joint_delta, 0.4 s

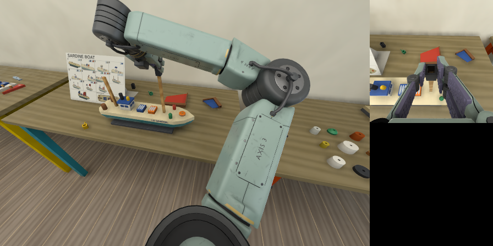R joints 26 115 -64 109 -109 100 81, 732 235 1135, 78 0 -62, 1 -100 0, 21. Torso joints 600. Base. Head 12 44. Camera 236 17 1333, 70 15 -70, 21 -98 0

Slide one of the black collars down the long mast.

R508455453564454484550479 B500500500
